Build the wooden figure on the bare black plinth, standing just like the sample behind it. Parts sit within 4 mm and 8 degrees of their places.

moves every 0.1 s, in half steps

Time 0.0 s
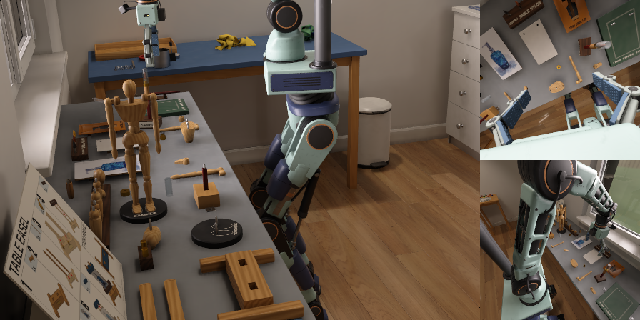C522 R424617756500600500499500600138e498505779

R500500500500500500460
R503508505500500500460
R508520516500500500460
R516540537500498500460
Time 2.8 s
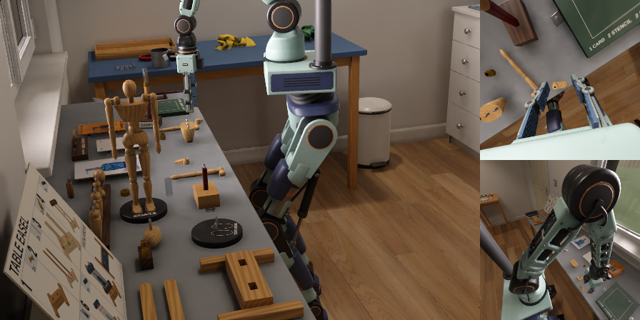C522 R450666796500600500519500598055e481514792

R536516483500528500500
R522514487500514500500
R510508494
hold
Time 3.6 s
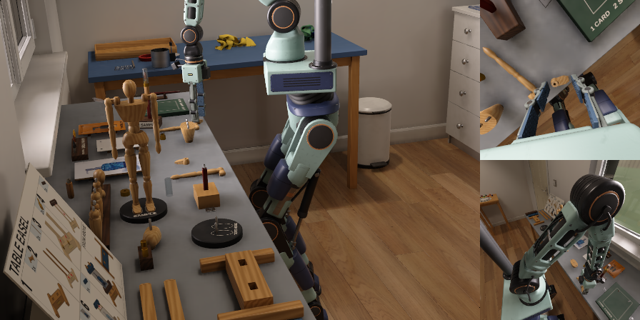C522 R454675794501600500528500596055e475518791

R500522500
R500508500
R500506500
hold
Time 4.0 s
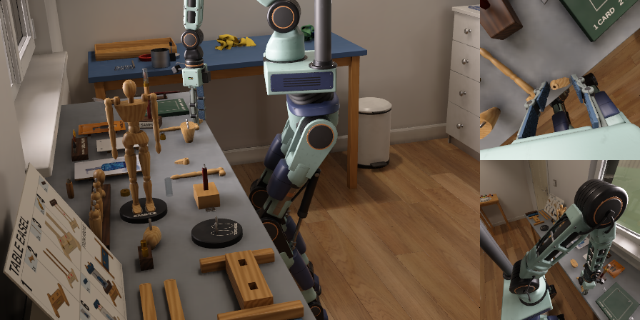C522 R454677794501600500528500596055e472521791

hold
hold
R500500500500502500483
hold
hold
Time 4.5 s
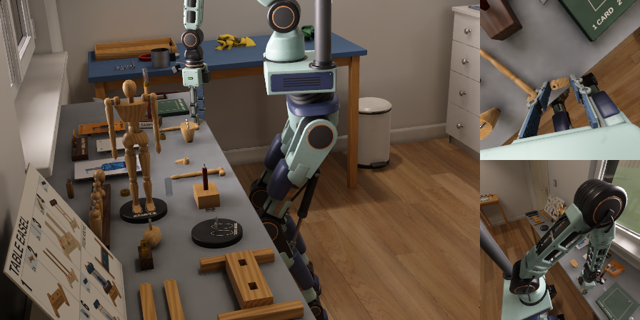C522 R454677794501600500529500596045e472521791

hold
hold
hold
R500502500500500500490
hold
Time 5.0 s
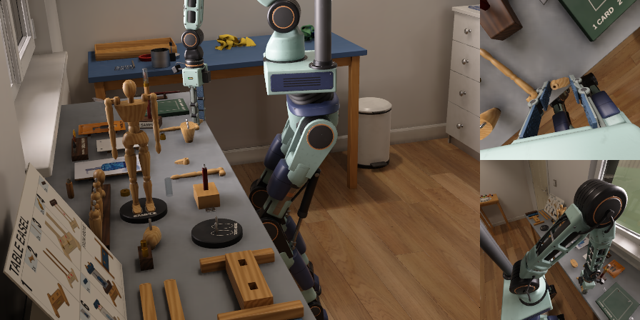C522 R454677794501600500529500596045e472521791

hold
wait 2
R500484500
R500464500
R500444500
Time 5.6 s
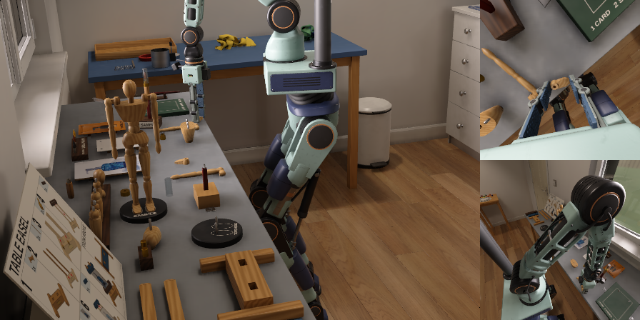C522 R454673794500600500529500596044e476518790

R500434500
R500430500
R502432499
R500442500
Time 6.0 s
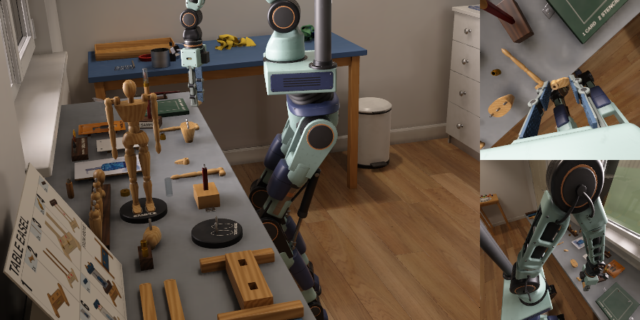C522 R454660794500600500529500596044e491508788

R500456500
R498478501
hold
hold
